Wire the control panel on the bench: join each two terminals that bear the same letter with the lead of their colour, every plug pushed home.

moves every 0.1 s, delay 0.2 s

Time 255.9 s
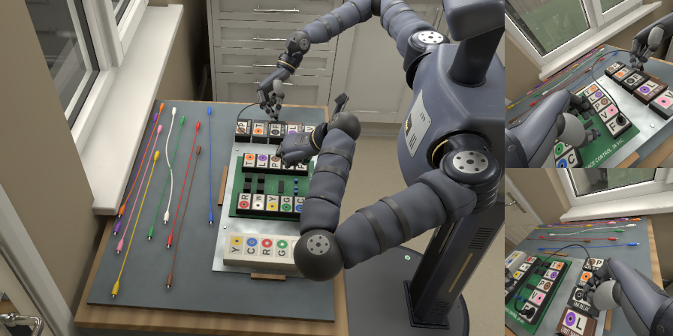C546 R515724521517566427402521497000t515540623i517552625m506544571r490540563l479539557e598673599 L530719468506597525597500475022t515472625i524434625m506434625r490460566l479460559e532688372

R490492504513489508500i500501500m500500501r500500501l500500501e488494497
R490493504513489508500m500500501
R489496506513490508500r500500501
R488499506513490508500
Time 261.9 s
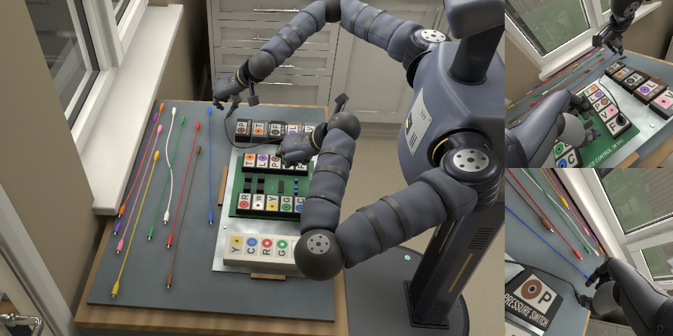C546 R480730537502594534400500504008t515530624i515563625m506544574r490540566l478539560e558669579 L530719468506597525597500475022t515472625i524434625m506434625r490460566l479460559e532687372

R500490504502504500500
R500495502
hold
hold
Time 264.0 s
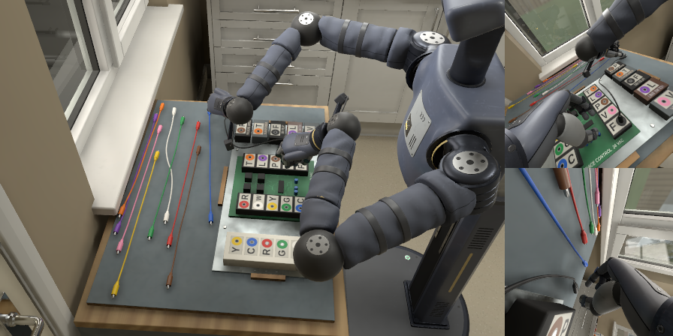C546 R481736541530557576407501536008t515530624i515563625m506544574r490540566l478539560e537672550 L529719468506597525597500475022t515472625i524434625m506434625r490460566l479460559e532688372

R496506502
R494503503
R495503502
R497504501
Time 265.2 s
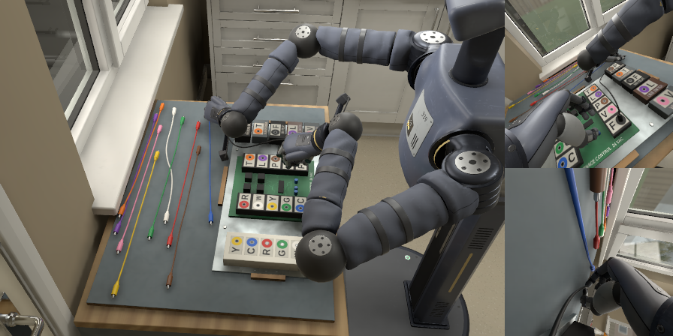C546 R478741542532552579408497539007t513531624i515562625m506544574r490540566l478539560e535678544 L530719468506597525597501475022t515472625i524434625m506434625r490460566l479460559e532688372

Rt502506500i501493500
Rt501506499i501492499
Rt501501500i501491499
Rt502507498i502490497m500500499r500500499l501500499
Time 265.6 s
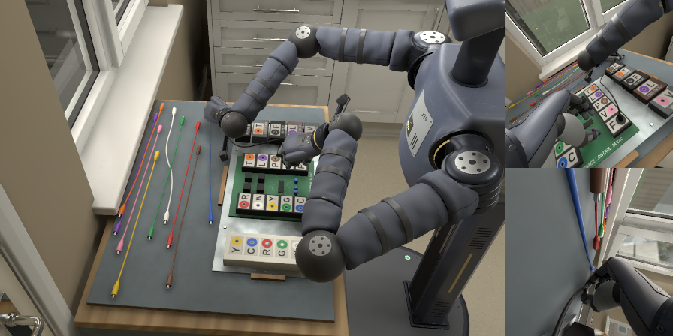C546 R478741542531552580408497538002t514535625i515561627m506544574r490540566l478539560e535678544 L530719468506597525597501475022t515472625i524434625m506434625r490460566l479460559e532688372

Rt503512496i503485494m500500497r500500497l501500497
R502512501t503516494i504481492
R502507501m500500497r500500497l501500497
R502501501m500500497r500500497
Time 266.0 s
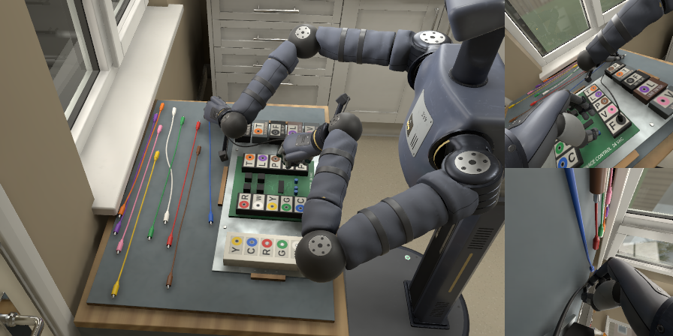C546 R478741542531552580408497538000t514537625i515560627m506544573r490540565l479539558e535678544 L530719468506597525597501475022t515472625i524434625m506434625r490460566l479460559e532688372

R502496501i503480493m500500497r500500497l500500498
R501492500m500500497r500500497l500500498
R501492500t502512496i502484494m500500497r500500497l500500498
Rt502508498i502489497m500500497r500501497l500501498
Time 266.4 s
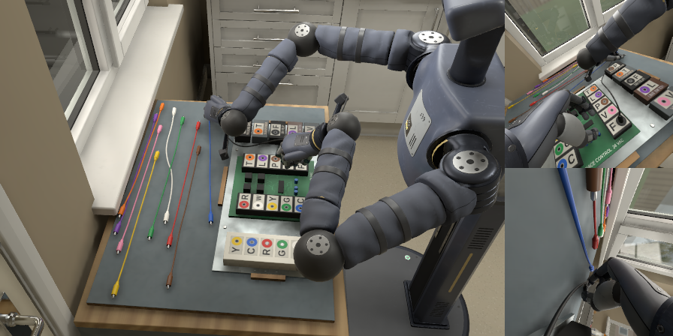C546 R478740542532553579408499538000t515538624i516559627m506544569r490540561l479539555e536677545 L529720468506597525597500475022t515472625i524434625m506434625r490460566l479460559e532688372

Rt501507498i501491497m500500497
Rt501509498m500501498r500502499l500501499
R500499500t501511497i502490497
R500494499498500500500t501512496i502488496m500500499l500501499
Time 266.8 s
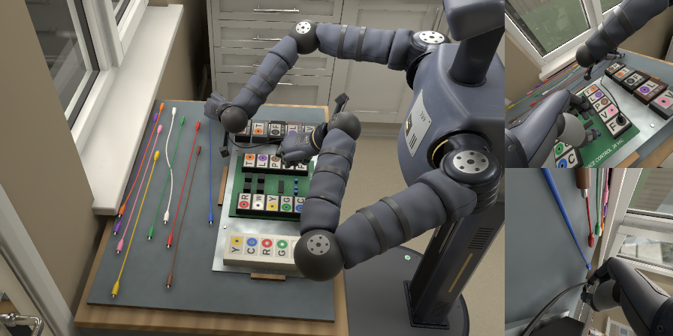C546 R478738542532553579408500538000t515537625i516559626m506544566r490540558l479540553e536676546 L530719468506597525597500475022t515472625i524434625m506434625r490460566l479460559e532687372

R499488498497500500500t501512496m500500499r499501499
R499479496494499501500e503484509
R500471495491498502500m500500499r499501499e506476514
R503466495487498504500e510475521
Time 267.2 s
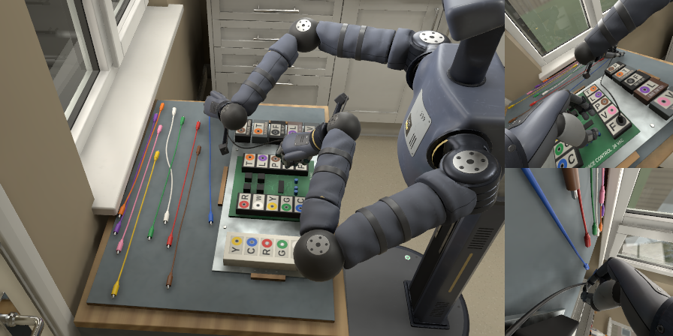C546 R478736542532555577408501538000t515537625i516559626m506545564r490542557l478541552e536674547 L530719468506597525597500475022t515472625i524434625m506434625r490460566l479460559e532687372

R505465494485498504500e514481526
R506465495483498504500e516483527
R507466495482497504500t501514495i502485495l500500499e518483527
R508467495482497504500t501512496i502488496
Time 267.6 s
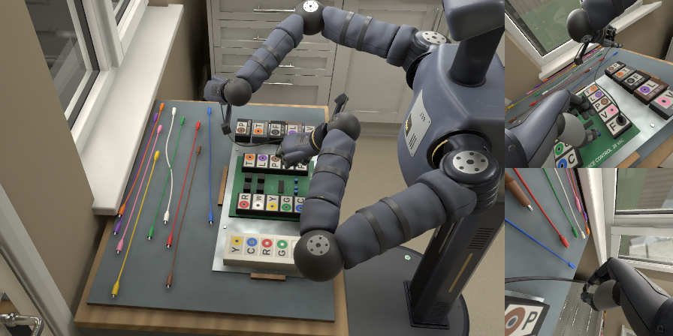C546 R479723539527569567406503535000t515537625i516559626m506545563r489543556l478542552e540664556 L530719468506597525597500475022t515472625i524434625m506434625r490460566l479460559e532688372

R509469495482497504500t501513496i502487496
R511474495482497504500t501512496i502488496
R513479496482497504500
R516483496482498504500
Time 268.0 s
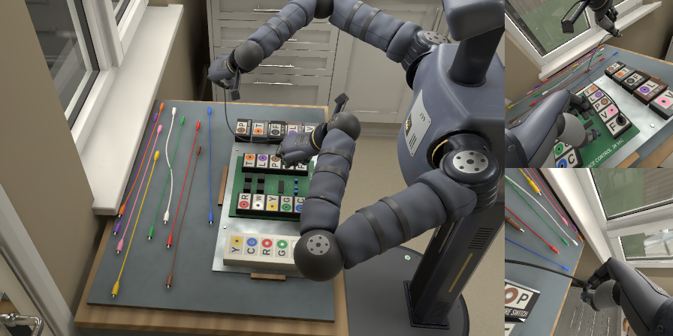C546 R482709536519586547404505529000t515537624i516559626m506545563r489543556l478542551e549658567 L530719468506597525597500475022t515472625i524434625m506434625r490460566l479460559e532688372

R518486496482498504500
R519487496481497504500
R519488496481497504500e528504523
R519490495482497504500t501513496i502486496e529505522
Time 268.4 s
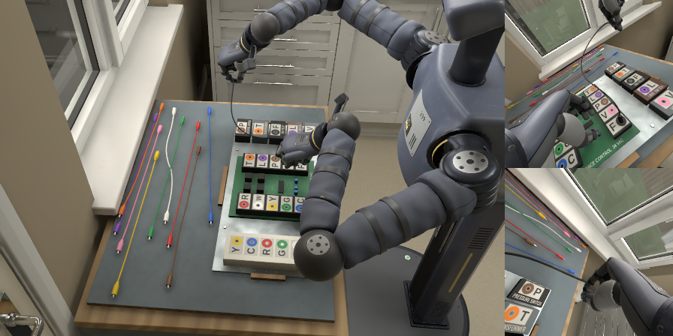C546 R488701533511597523403506524000t515537624i516559626m506545563r489543556l478542551e559659578 L529719468506597525597500475022t515472625i524434625m506434625r490460566l479460559e532688372

R519492495482497504500t501512496i502488496e529508520
R520499493482497504500e530511519
R521505492482497504500e533512519
R521509491482497504500
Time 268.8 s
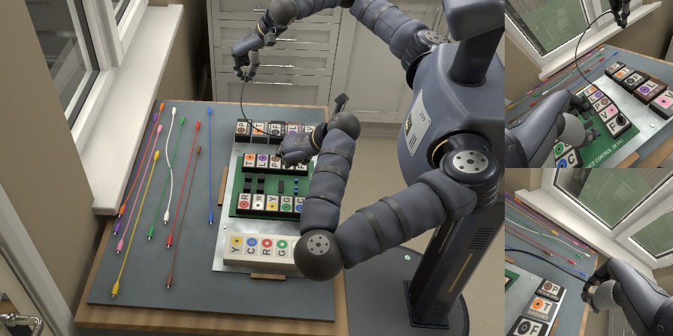C546 R497697530505600495402505517000t514538624i515559627m506545563r489543556l478542551e571662588 L530719468506597525597500475022t515472625i524434625m506434625r490460566l479460559e532688372

R522511490482497504500t502514495i503485495
R522514490482497504500t501512496i502488496
R520515490483497504500
R517518490487498503500t502514495i502485495
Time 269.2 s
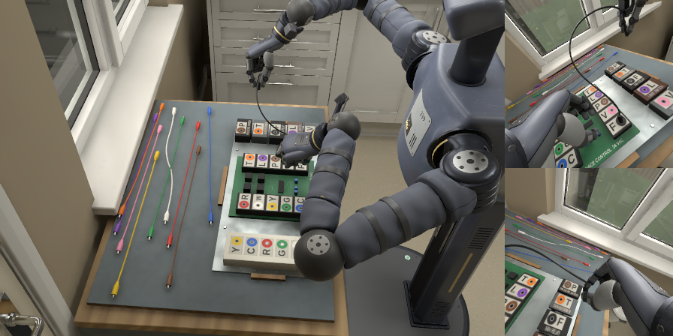C546 R506700525499595469401503512000t515538624i516559626m506545563r489543556l478542551e586667595 L530719468506597525597500475022t515472625i524434625m506434625r490460566l479460559e532688372

R514521490491498502500t502512496i502487496
R511525489
R509528489
R507528490
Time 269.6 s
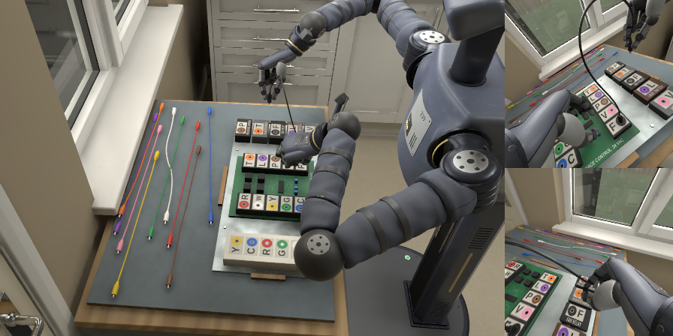C546 R513708519496587451400500508000t515538624i516559626m506545563r489543556l478542551e597671599 L530719468506597525597500475022t515472625i524434625m506434625r490460566l479460559e532688372

R506526491499500500500
R505520493
R503512495
R502506497
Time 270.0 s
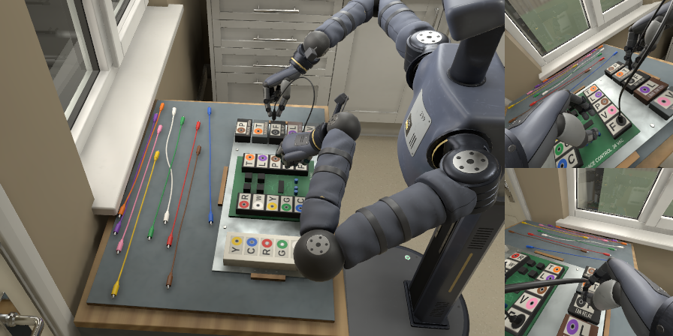C546 R516720515496586449400500507000t515538624i516559627m506545563r489543556l478542551e597674599 L529719468506597525597500475022t515472625i524434625m506434625r490460566l479460559e532688372

R501502499
Rt501510497i502486496
hold
hold
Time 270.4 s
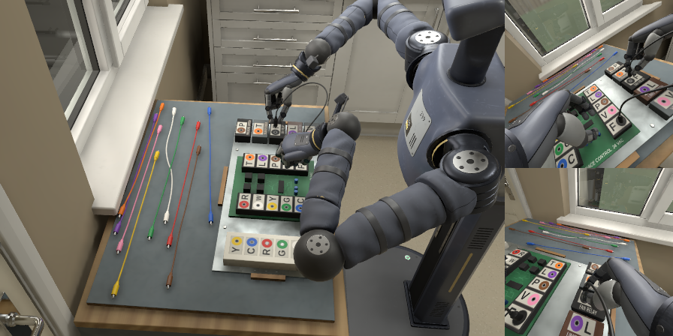C546 R517723514496586449400500507000t515538624i516559627m506545563r489543556l478542551e596676598 L529719468506597525597500475022t515472625i524434625m506434625r490460566l479460559e532687372

hold
hold
R500503500501500499500
R500505501
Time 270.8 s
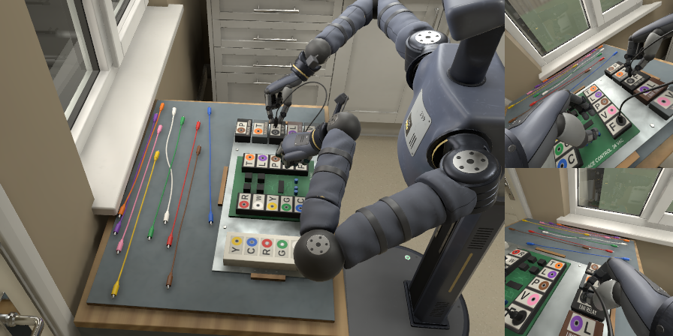C546 R517723514496586449400500507000t515537625i516559627m506545563r489543556l478542551e596675598 L530719468506597525597500475022t515472625i524434625m506434625r490460566l479460559e532688372

R500506501500500499500
R500506501500500499500
R500506500
R500506500
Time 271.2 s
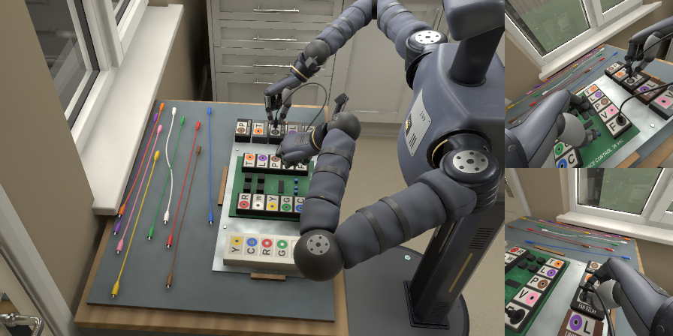C546 R517725514497586450400501507000t515537625i516559627m506545563r489543556l478542551e596676598 L529720468506597525597500475022t515472625i524434625m506434625r490460566l479460559e532688372

R500505500
R500503500
R500502500
hold
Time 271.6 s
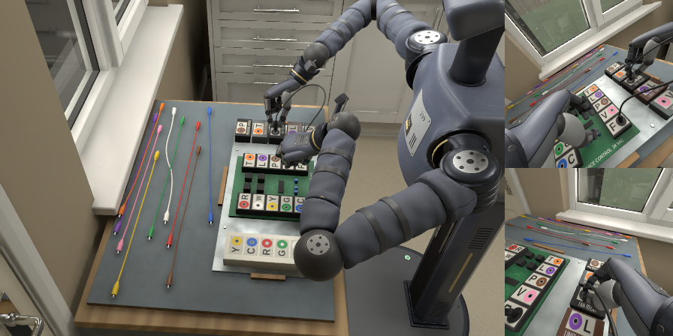C546 R517727514498586450400502507000t515537625i516559627m506545563r489543556l478542551e595677598 L529719468506597525597500475022t515472625i524434625m506434625r490460566l479460559e532688372

hold
R500503500t501515495i502483494
R501506501t502517494i503481493
R501508501t502519493i504479492
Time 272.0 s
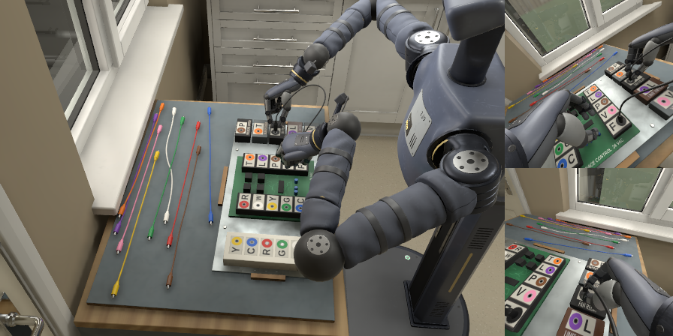C546 R517728514498586450400502507000t515537625i516558627m506545563r489543556l478542551e595677598 L530719468506597525597500475022t515472625i524434625m506434625r490460566l479460559e532687372

R501509501t502521492i504477490
Rt502523491i502475489
hold
R501506500
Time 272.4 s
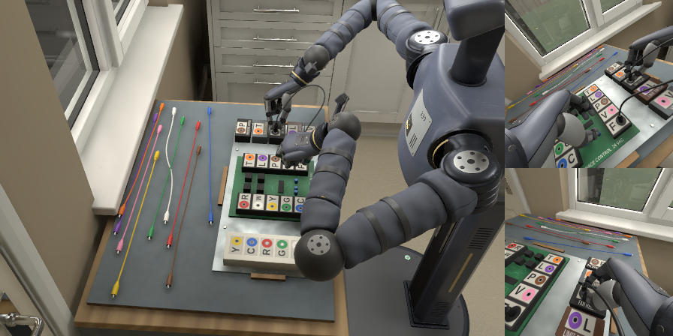C546 R518729514497586450400501507000t515537625i521557627m506545563r489543556l478542551e595677598 L530719468506597525597500475022t515472625i524434625m506434625r490460566l479460559e532687372

hold
hold
hold
hold
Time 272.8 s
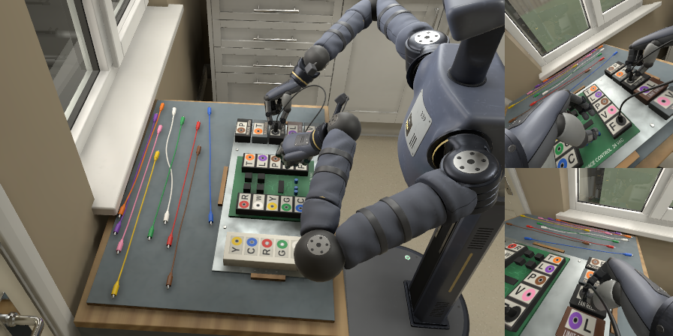C546 R517729514497586449400501507000t514537625i516557626m506545563r489543556l478542551e595677598 L530719468506597525597500475022t515472625i524434625m506434625r490460566l479460559e532688372

R501504501
R501503501t503523491
R501502500t503516494i503483493m500500502r500500502l501500501
R500502500t502503498i501496498m500497504r501497504l501498505
Rt501494500i499505499m500499506r501498508l501498507
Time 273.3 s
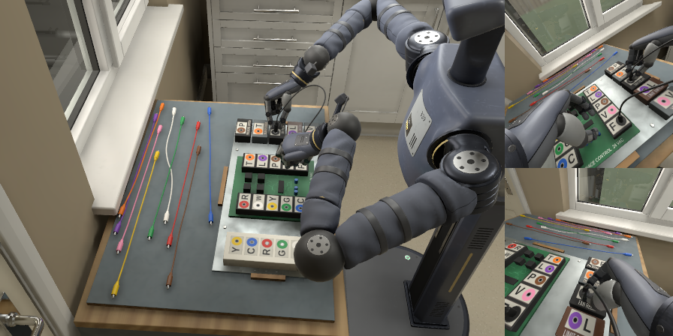C546 R517729514497586450400501507000t514537625i516557626m506545563r489543556l478542551e596677598 L530720468506597525597500475022t515472625i524434625m506434625r490460566l479460559e532688372

R500501500t501493500i499507500m500500505l501498506
Rt501494500i499507500m500500504r500500504
R500499501t500497500m500500502r500500502l500500502
R501498505i500501500m500500502r500500502
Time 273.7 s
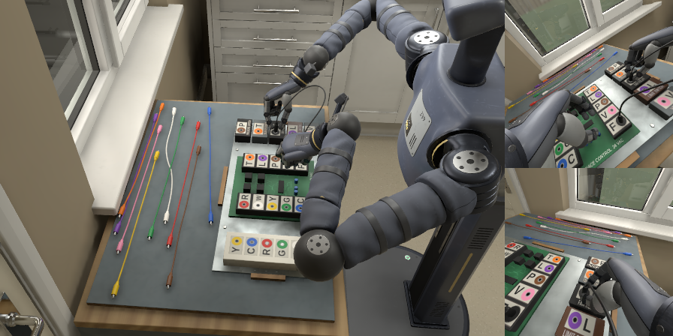C546 R517729514498586450400502507005t515532624i515561625m506543569r490540563l479539557e595677598 L530719468506597525597500475022t515472625i524434625m506434625r490460566l479460559e532688372

R501497510m500500502
R501496515501499500500t500501500i500499500m500500502
R501496517502498500500m500500502
R500494513505494501500
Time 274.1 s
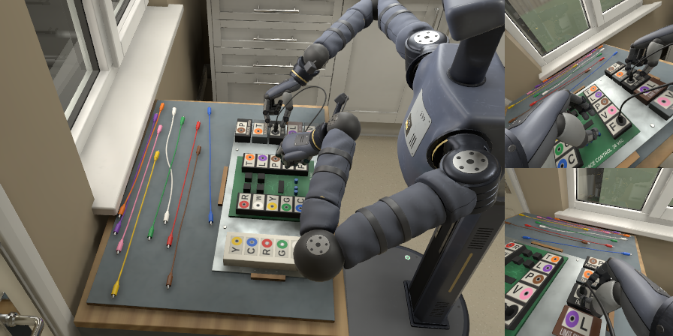C546 R518729517498586450400502507010t515529624i515565626m507543572r490540566l479539559e597676599 L529719468506597525597500475022t515472625i524434625m506434625r490460566l479460559e532687372

R499493509509490503500
R499493506512487503500
R500494505512486503500
R500493505512486503500
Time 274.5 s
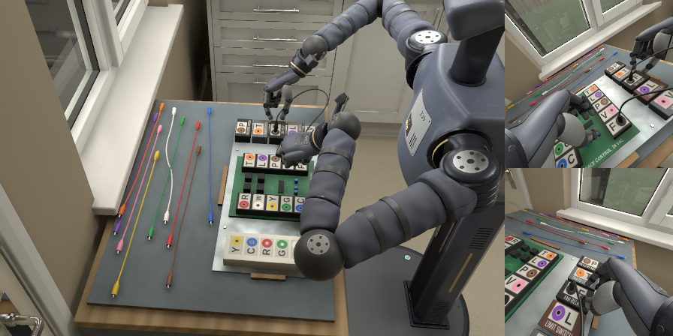C546 R518726523500590457400499499009t515530624i515564626m507543574r490540566l479539559e601675599 L530719468506597525597500475022t515472625i524434625m506434625r490460566l479460559e532687372

R500493506512486503500
R500493506512486503500
R501494505512486503500e495494500
R501494505512486503500
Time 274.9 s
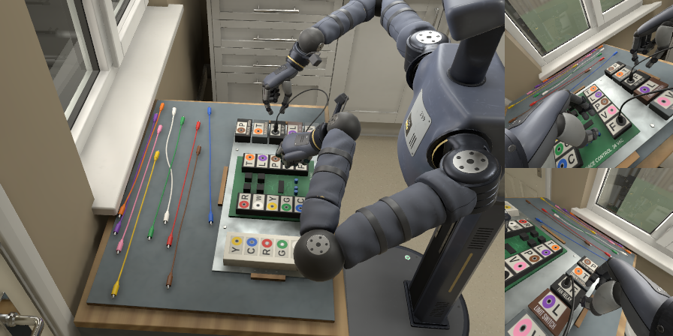C546 R518724526503597474403497477009t515530624i515564626m507543574r490540566l479539559e599674599 L530719468506597525597500475022t515472625i524434625m506434625r490460566l479460559e532687372

R501494505512486503500
R500495505510488503500
R500496504508491502500
R500497502505495501500
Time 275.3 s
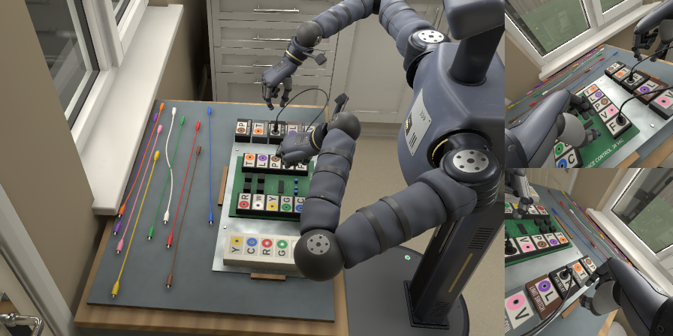C546 R518721529502600493410499457009t515530624i515564626m507543574r490540566l479539559e597672599 L530719468506597525597500475022t515472625i524434625m506434625r490460566l479460559e532687372

hold
hold
hold
Rt500499500i500502500m500501501
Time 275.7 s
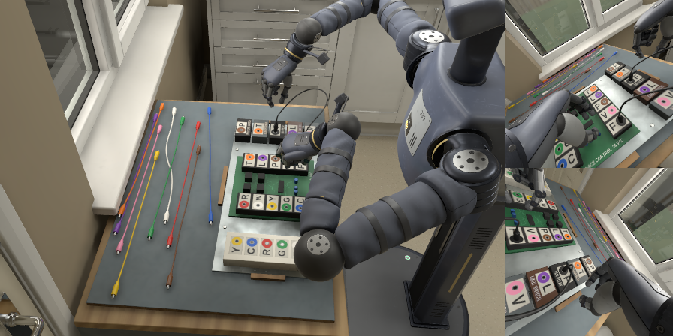C546 R518720530500600501414501449009t515530624i515564626m507543574r490540566l479539559e596671599 L530719468506597525597500475022t515472625i524434625m506434625r490460566l479460559e532687372

Rt500490502i500512502m499501512
Rt500475502i502525502m498511532
Rt500465499i505533499m497536545
Rt500469497i504527497m500554536
Ri506517497m502545517
Rt500492498m502528503
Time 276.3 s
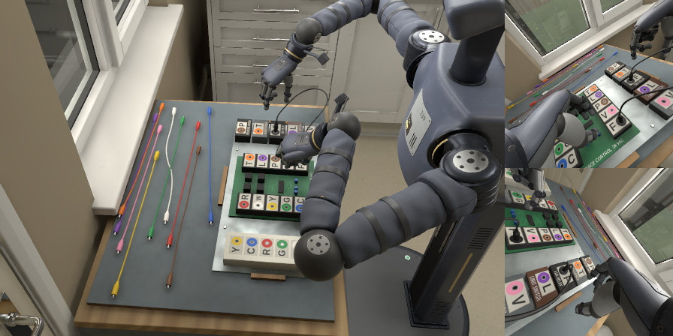C546 R518720530500600501414501449051t515507626i517589628m504555609r490540566l479539559e596671598 L530719468506597525597500475022t515472625i524434625m506434625r490460566l479460559e532687372

Rm501513499
hold
hold
Rt500508501i501492500m500491500
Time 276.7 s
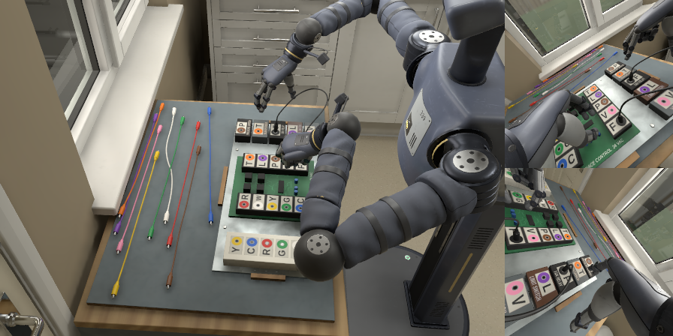C546 R518720530500600501414501449096t515488623i523604625m506604626r490540566l479539559e596671598 L530719468506597525597500475022t515472625i524434625m506434625r490460566l479460559e532687372

Rt500511501i501488500m500487500
Rt500513501i500488500m500487500
Rt500512500i500488500m500487500
Rt500513500i500487500m500488500
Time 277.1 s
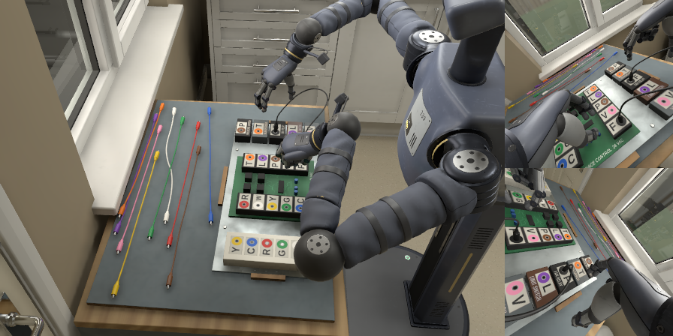C546 R518720530500600501414501449083t515497624i524594625m506595625r490540566l479539559e596671598 L530719468506597525597500475022t515472625i524434625m506434625r490460566l479460559e532687372

Rt500512500i500488500m500488500
Rt500512500i500488500m500488500
Rt500511500i500488500m500488500
Rt500510500i500488500m500488500
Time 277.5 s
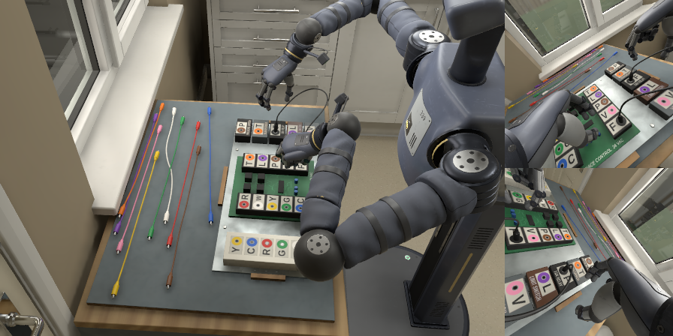C546 R518720530500600501414501449052t515512624i524579625m506580625r490540566l479539559e596671598 L530719468506597525597500475022t515472625i524434625m506434625r490460566l479460559e532687372

Rt500509500i500495500m500495500
Rt500503500i500497500m500495500
Rt500504500
Rt500501500m500499500
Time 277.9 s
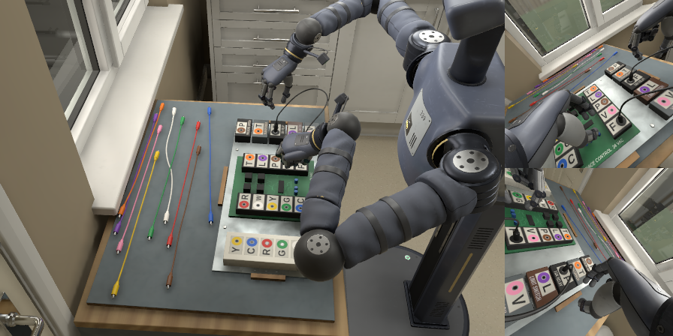C546 R518720530500600501414501449028t515525625i524567625m506568625r490540566l479539559e596671598 L530719468506597525597500475022t515472625i524434625m506434625r490460566l479460559e532687372

Rt500507498i500496499m500498499r500500498l500500499
R500500498t500502500i500499500m500499500r499500500l501500500
R499501495t500505499i500498499m500497499r500500499l500500499
R498502491t501507498i499497499m500496499r500500497l500500498
R497502487t500499501i500501501m500501501r500500501l500500501
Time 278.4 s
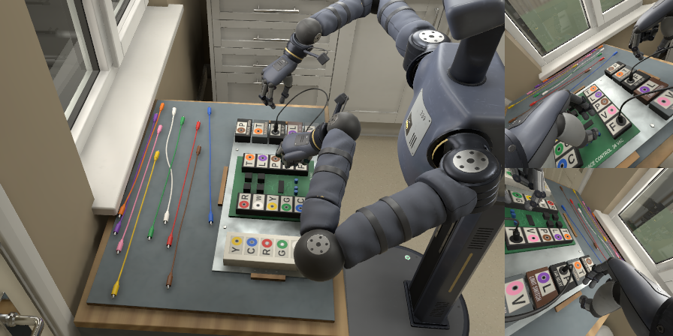C546 R518720530500600501414501449020t515529624i524564625m506565625r490540565l479539559e596671598 L530719468506597525597500475022t515472625i524434625m506434625r490460566l479460559e532687372

R497502485t500496501
R497502484r500500502
R498502484i500501500
R499502485499500500500
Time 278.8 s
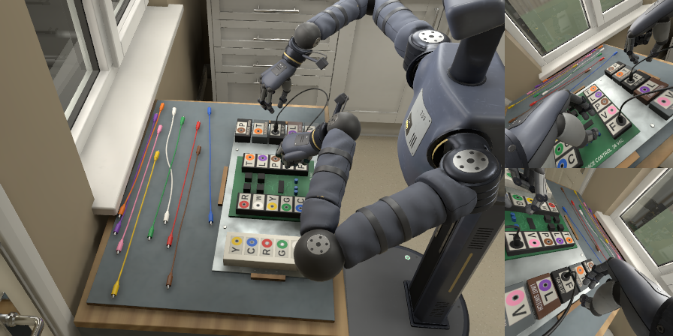C546 R517721525500600501414501449019t515530624i524564626m506564625r490540566l479539559e591672597 L529719468506597525597500475022t515472625i524434625m506434625r490460566l479460559e532687372

R501502485
R504502485e490498497
R504503487
R503505491
